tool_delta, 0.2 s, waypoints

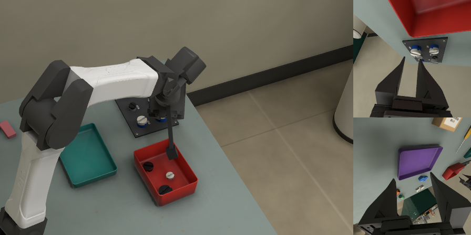R 53 1029 341, 1 81 59, -67 -44 60, 75. L 40 1042 940, 4 79 61, -100 2 4, 30. Camera 1120, 5 74 67, 100 -6 0

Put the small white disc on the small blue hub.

R500500500 L527495479498500496500
